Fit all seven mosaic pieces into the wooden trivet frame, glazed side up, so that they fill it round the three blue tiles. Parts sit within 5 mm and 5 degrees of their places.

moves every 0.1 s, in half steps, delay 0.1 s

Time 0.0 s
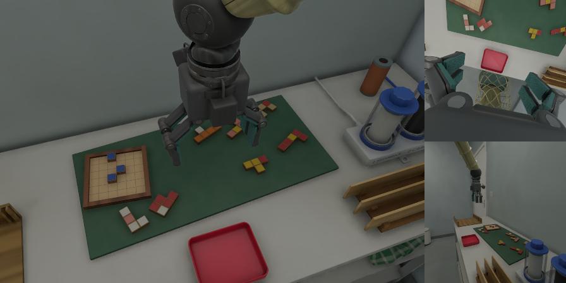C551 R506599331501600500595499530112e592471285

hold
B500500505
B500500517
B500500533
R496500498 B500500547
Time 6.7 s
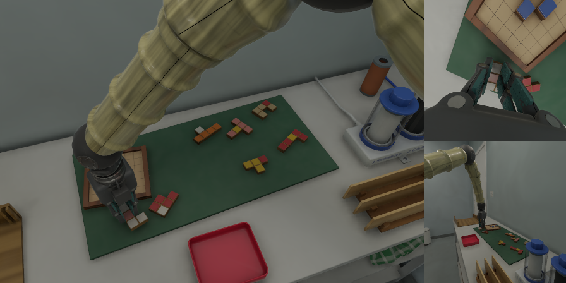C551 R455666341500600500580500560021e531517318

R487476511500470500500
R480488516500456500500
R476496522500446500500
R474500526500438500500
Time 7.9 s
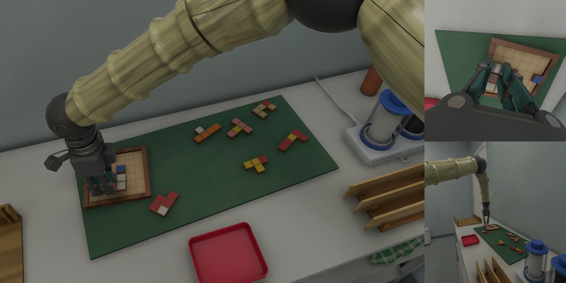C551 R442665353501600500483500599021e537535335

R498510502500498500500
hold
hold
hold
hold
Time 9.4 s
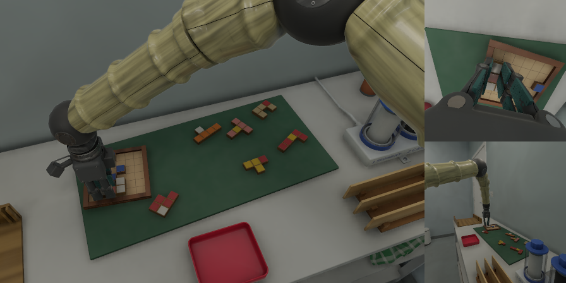C551 R441670353500600500480500598021e536540336

R498504496
R498504496
R500504498
R500504500
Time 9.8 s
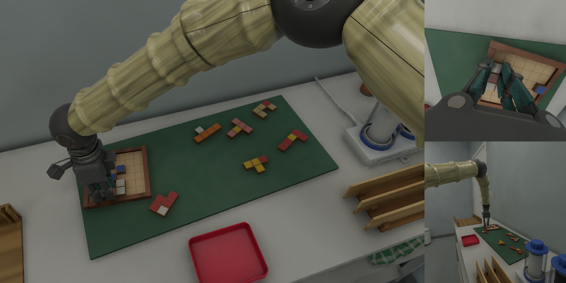C551 R441671353500600500480500598021e535540336

hold
hold
hold
R500500500500500500510
hold
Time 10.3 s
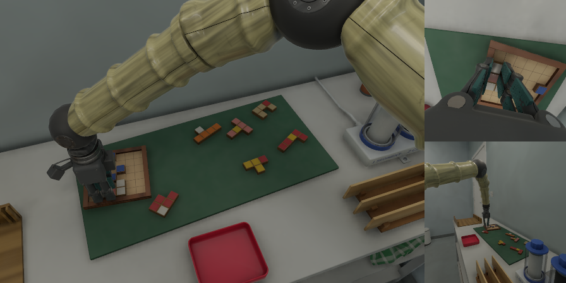C551 R441672353500600500480500598021e535540336

hold
hold
hold
hold
R500490498
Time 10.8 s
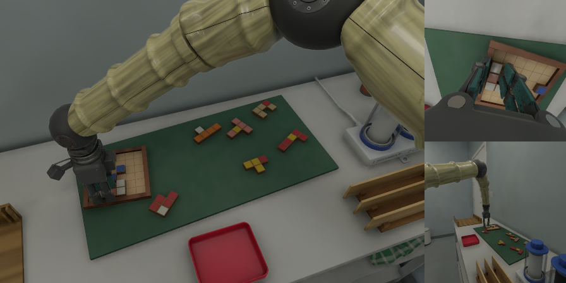C551 R441672353500600500480501598031e535541336

R500480500
R504472500
R512470503500498500500
R527476510500496500500
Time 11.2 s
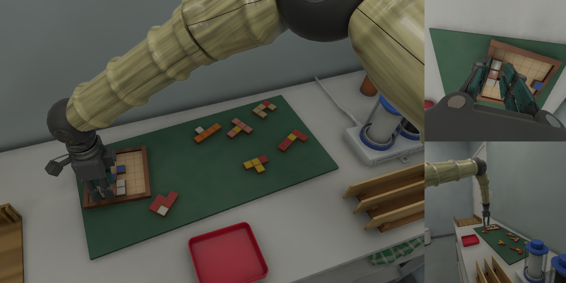C551 R441667353500600500480500598031e536538336

R547484518500492500503
R570492526500490500500e555472533
R588498532500488500505e569472540
R599500537500486500500
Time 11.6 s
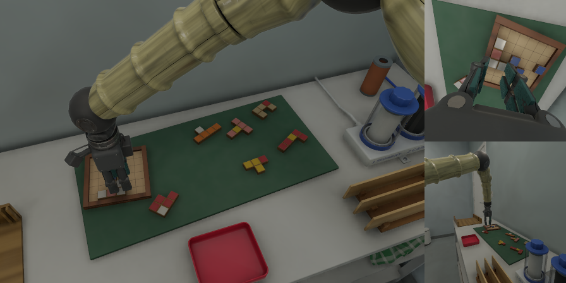C551 R456664359500600500472500596036e548530342

R603500537500484500500
R603498537500484498500
R603500537500484498500e581482537
R601500537498486500500
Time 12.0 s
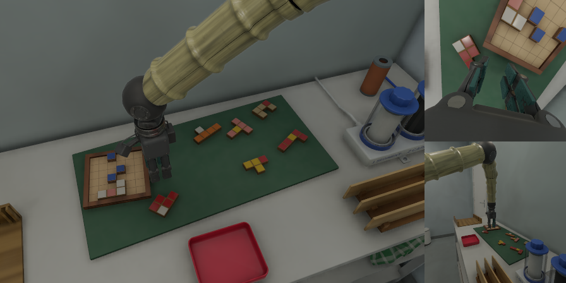C551 R479664367500600500461500592036e566524350

R605500539498486500500
R605500539500484498500
R603500535500484498500
R601498537500484498500e590492524
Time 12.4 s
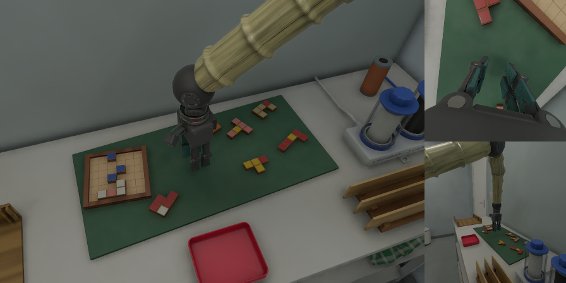C551 R499664374500600500452500587036e580521355

R603500539500486498500e592496522
R605500539500486500500e593496518
R605500537500484500500e595498514
R603498537500484498500e595502512
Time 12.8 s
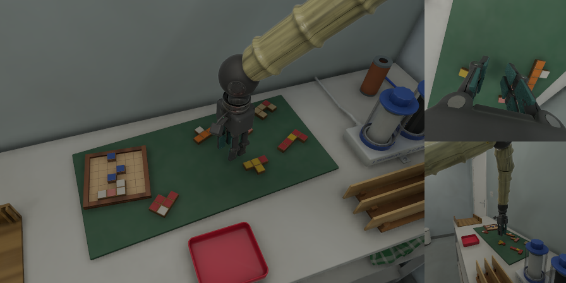C551 R525664384499600499440500580036e606520360

R603500537500486498500e594504508
R603500539500486498500e594504504
R599500535500484498500e594508502
R590500532500486500500e584510499
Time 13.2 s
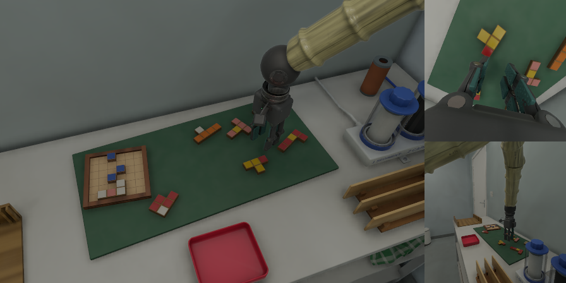C551 R548664392500600499431500573036e628521361

R578506527500490500500e570512498
R554512521502492498500e544514502
R533520513
R514518505500498498500
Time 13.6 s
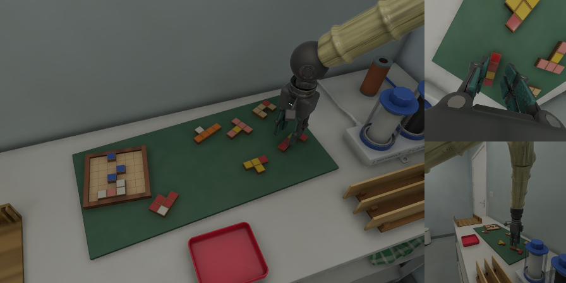C551 R561667397500600500427500568036e639524362

R504510500
hold
hold
R498500500
hold
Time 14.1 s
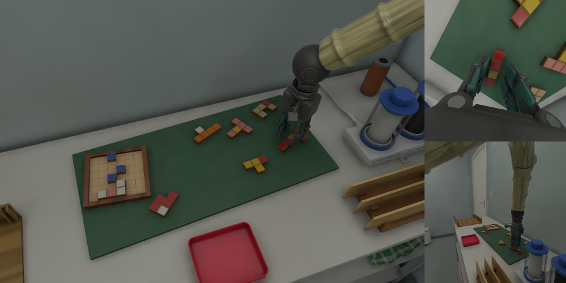C551 R562668397500600499427501568036e639525362

hold
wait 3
R498498498
hold
R498498498
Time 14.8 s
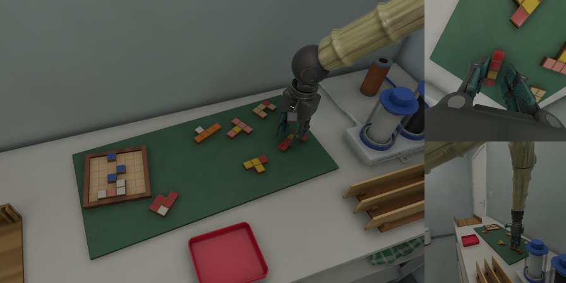C551 R562668397500600499427501568036e639525362

hold
hold
R502508500
R502516500500498500500
R502520500
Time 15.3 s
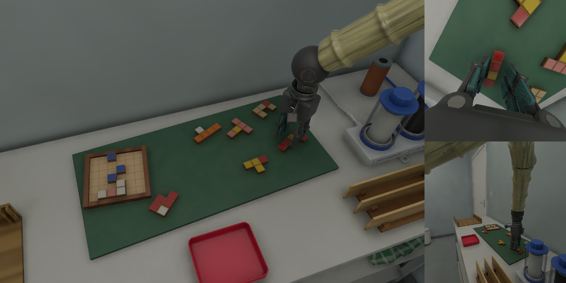C551 R562670397500600499426501568036e638526363

R500518500
R500512498
hold
R498500498
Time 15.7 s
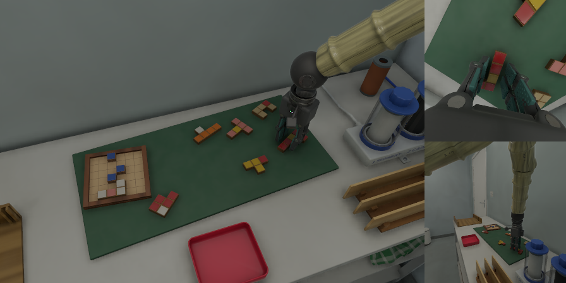C551 R562673397500600499426501567036e637527363

R498500500500500500482
R500500500
hold
hold
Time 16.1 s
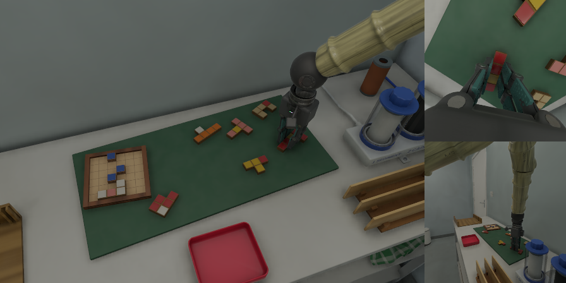C551 R562673397500600499426501567021e637527364

hold
R498498498500500500495
hold
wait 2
R500488500
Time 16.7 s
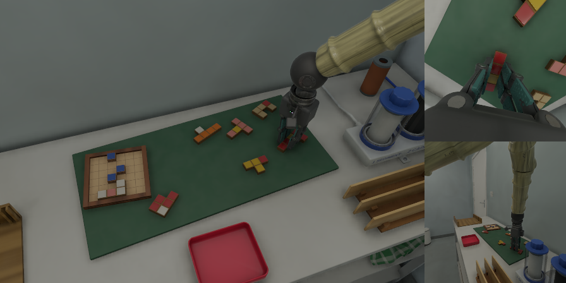C551 R562673397500600499426501567021e637527364

R500476500
R496464498500502500500
R488460495500508498500
R469464489500518498500e483476490
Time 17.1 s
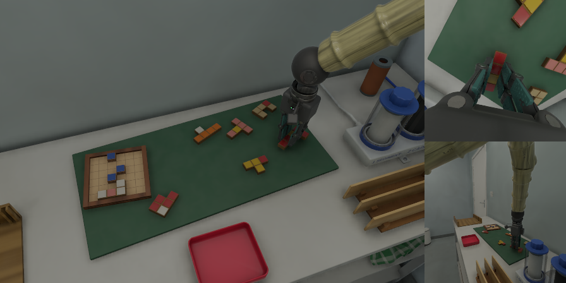C551 R561668397500600499427500569021e638523361

R449476483500530500500
R426486477500544500500
R406494474500556500500
R396498469500562500500
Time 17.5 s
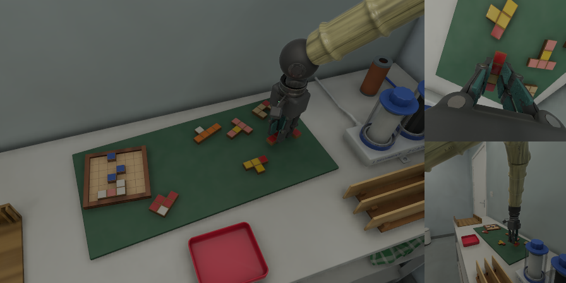C551 R548663393500600499449501586021e621518360

R393500466500566500500e383482484
R393498466500568500500
R391498466500568502500
R391498466500566502500
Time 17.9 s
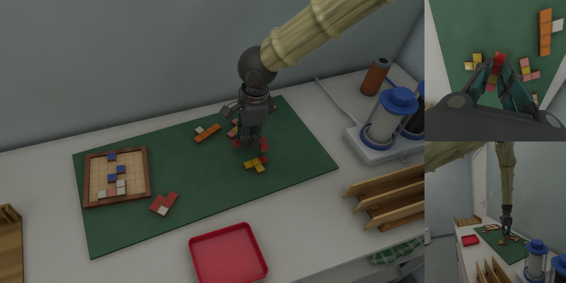C551 R525663386501600499497501600021e594514355

R393500466500566500500
R392498468500566500500e391500460
R392498468500566500500e395506457
R392500468500568500500e396508451
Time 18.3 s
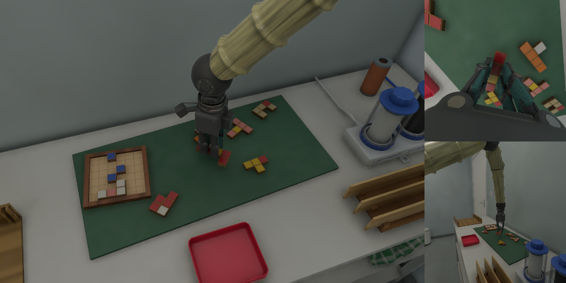C551 R501663379501600499546500589021e569514346

R391500466502568502500e398510447
R391498466502566502500
R396498469500564500500
R406500472500558500500
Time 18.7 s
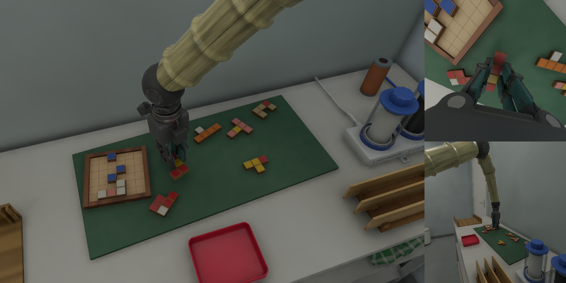C551 R479663373501600500581499559021e552516337

R420504475502550502500
R443510483502536502500
R465516489500522500500
R484516495500512500500
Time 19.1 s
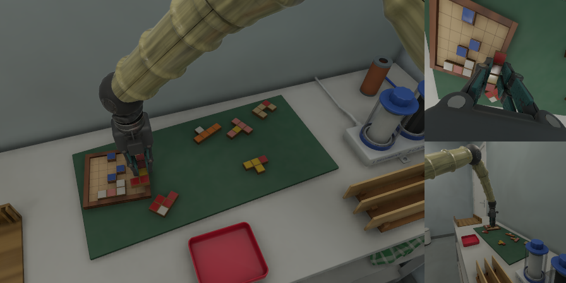C551 R461665368501600500597499523021e535523326

R494510499
hold
hold
R502500500
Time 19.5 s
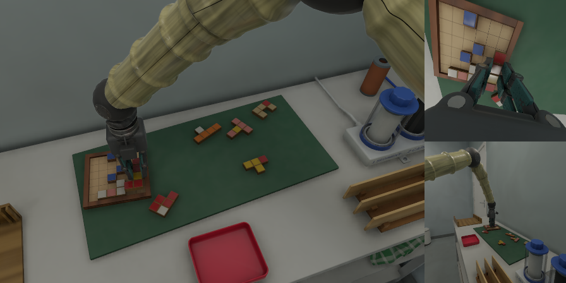C551 R459667367501600500598499520021e534524326

hold
hold
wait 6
R500502500
R500506500
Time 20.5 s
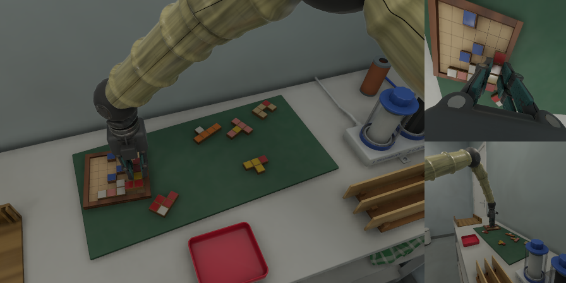C551 R460667367501600500598499520021e534524326

R500508500
R500508500
R500508500
R500508500
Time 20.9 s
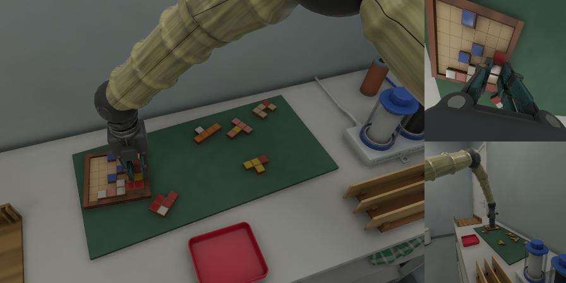C551 R460669368501600500598499520021e533525326

R500508500
R500506500
R500506498
R502504496
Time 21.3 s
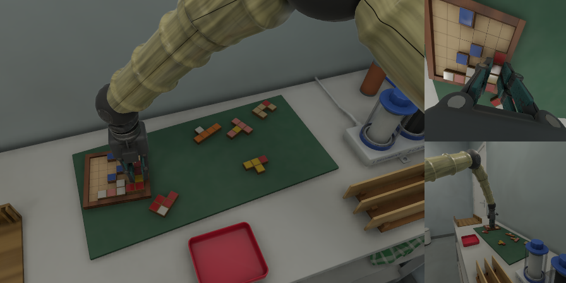C551 R460671368501600500598499520021e533526326

R502504496
R500504498
R500504500
hold
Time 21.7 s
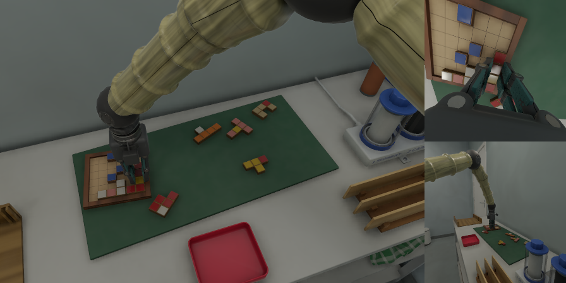C551 R460672367501600500598499520021e532527326

hold
hold
R500500500500502500510
hold
hold
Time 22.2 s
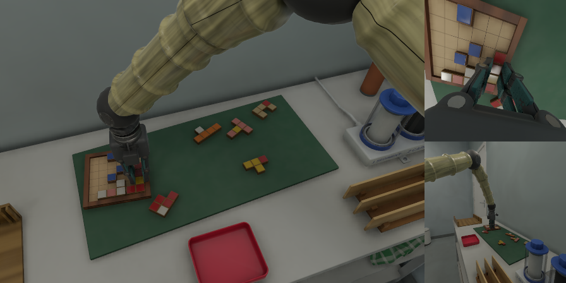C551 R460672367501600501598499520025e532527326

hold
hold
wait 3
R500490498
R500480500
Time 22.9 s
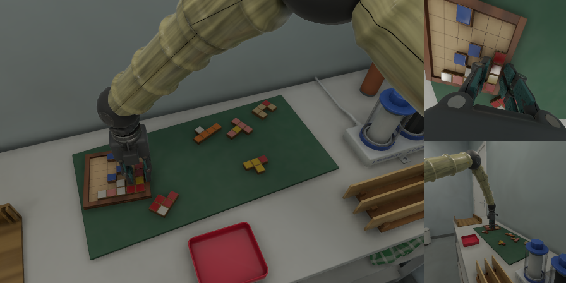C551 R460671367501600500598499519031e532526326

R504470502
R509468507500504500500e518478504
R524476520500514500500
R541484534500522500503
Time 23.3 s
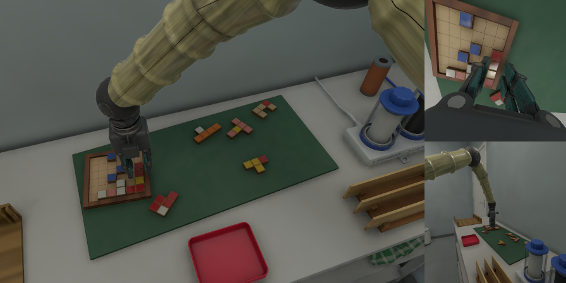C551 R463665369501600501599499514031e536522326

R558492549500532500500
R575498563500542500500
R582500571500546500500
R586500576500548500500
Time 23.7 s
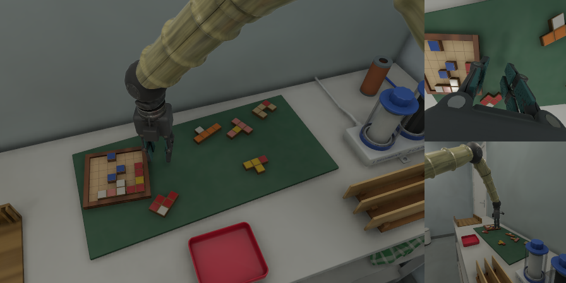C551 R478664382501600501599500485034e542519330

R588500576500548500500e541494532
R588500574500548500503e541496532
R588500574500550500500e538498527
R586500574500548500500e534502525
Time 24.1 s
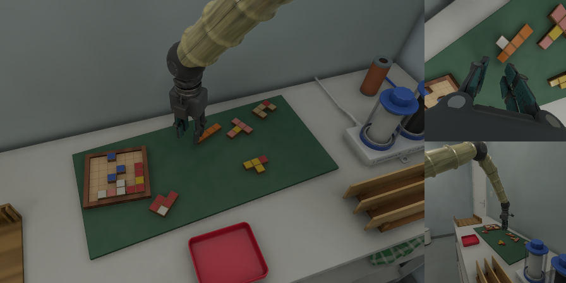C551 R498664399500600500586500449037e551518338

R576500567500542500500e532504525
R565504556502536500500e524508522
R547514538502526498500
R528518523500516498500
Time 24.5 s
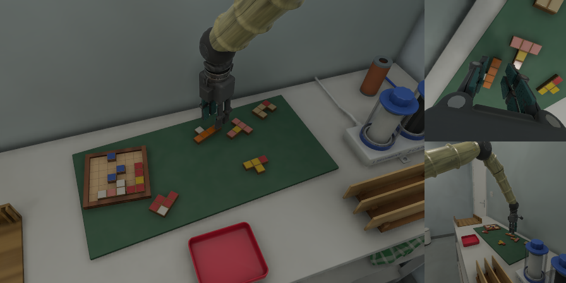C551 R512666411500600500569500428037e557520342

R511514511
R504510504500502500500
hold
hold
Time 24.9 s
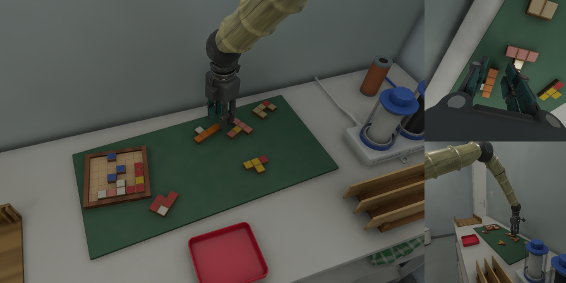C551 R514668413500600500566500425037e557522344

hold
hold
hold
R500508498
R500518498
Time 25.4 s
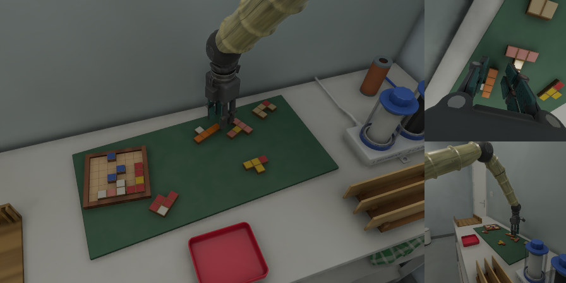C551 R514668413500600500567500425037e557522344

R498522500
R498520502
R500512500502502500500
R500506498
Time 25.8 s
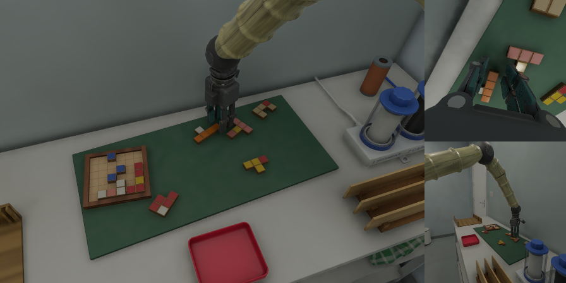C551 R514673413501600500567500425037e556525345

R500500498500500500500
R500500498
hold
R500500498500500500480
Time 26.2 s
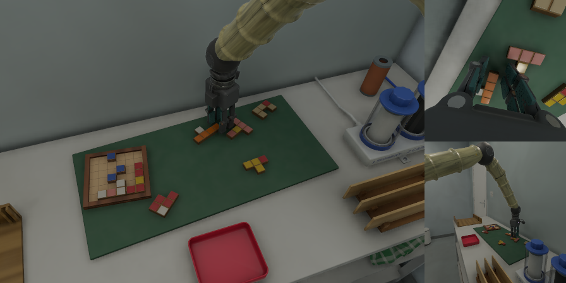C551 R514673413500600500566500425037e556525345

hold
hold
hold
hold
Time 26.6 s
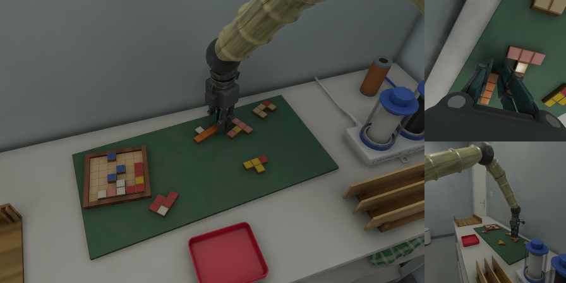C551 R514673413500600500566500425021e556525345

R500500500500500500495
hold
hold
R500488500
R500476500
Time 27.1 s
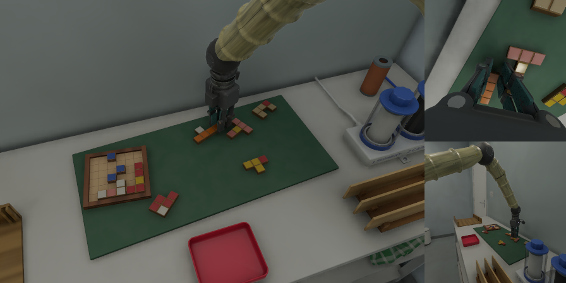C551 R514673413500600500566500425021e556525345

R496464498500498500500
R489458493500494500500
R471464485500486500500
R452476476500478500500
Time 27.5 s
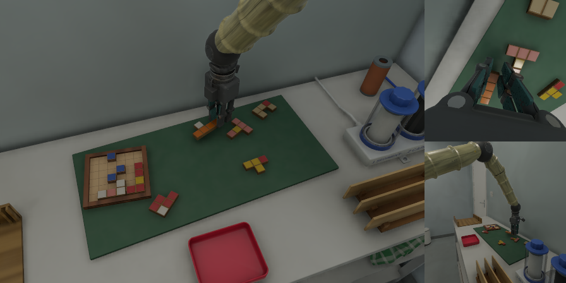C551 R512666412500600501569500427021e556520342

R429486466500468500500
R413494458500458500500e471510487
R404500451500454500500e465516485
R400500449500452500500e463518483
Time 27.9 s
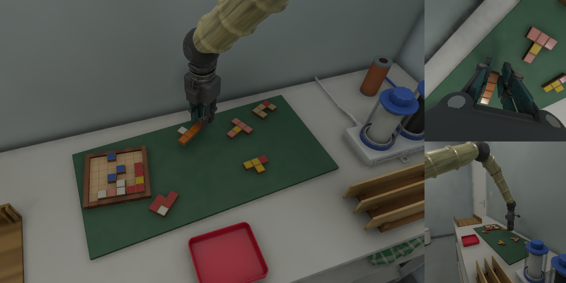C551 R498663405500600500583500445021e552520339

R396500447500450500500e461522483
R396498449500452500500e461524483
R398498449500452500500
R400500451500452502500
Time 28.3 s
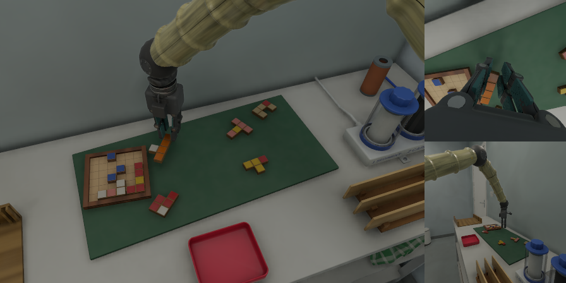C551 R473663393501600500599499483021e540527334

R410502456500456502500
R425504461500464502500
R446510471500474502500
R467516483500484500500
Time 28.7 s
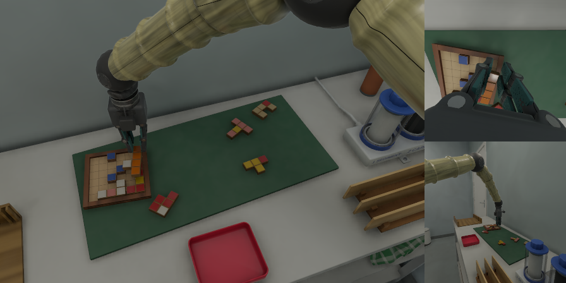C551 R454664384500600500599500514021e533533331

R485516493500492500500
R494510497
hold
R500500500
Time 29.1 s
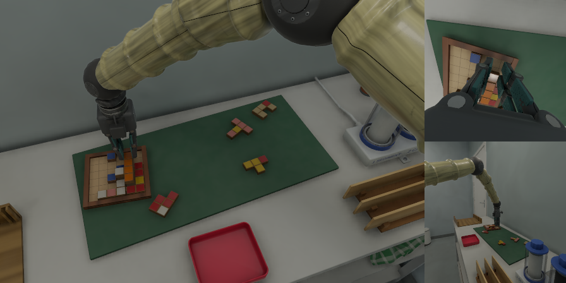C551 R451667382501600500598499520021e532536331

R500500500
hold
hold
hold
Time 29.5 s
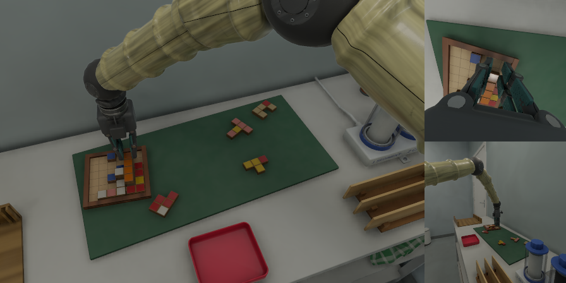C551 R451667382500600500598500520021e532536331

hold
R500502498
R500504498500498500500
R500506500
R500508500
R500508500
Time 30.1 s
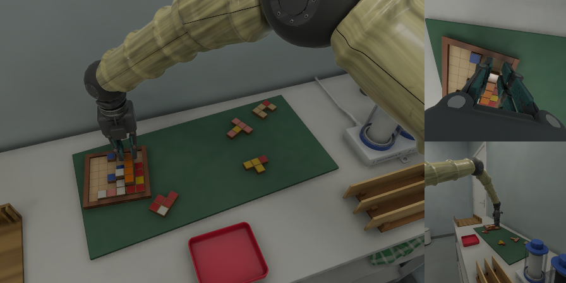C551 R451668382500600500598500521021e531537331

R500508500
R500506500
R500506498
R500506498
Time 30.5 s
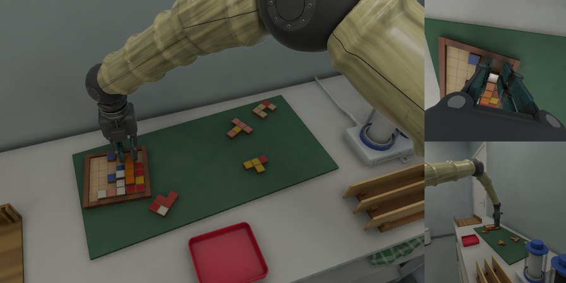C551 R451670382500600500598500520021e531538331

R500506498
R498504500
R498504500
R500504498
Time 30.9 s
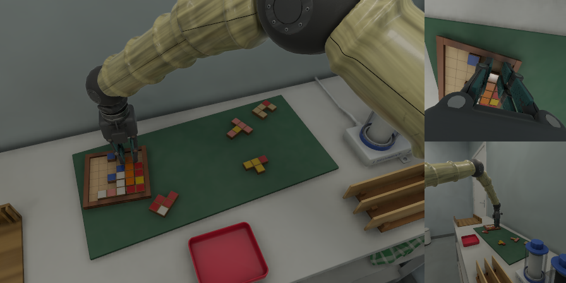C551 R451671382500600500598500521021e531539331

hold
hold
hold
R500500500500498500510
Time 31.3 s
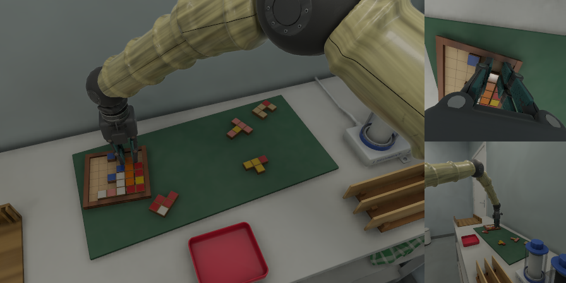C551 R451672382500600500598500520021e531539331

hold
hold
R500500500
hold
hold
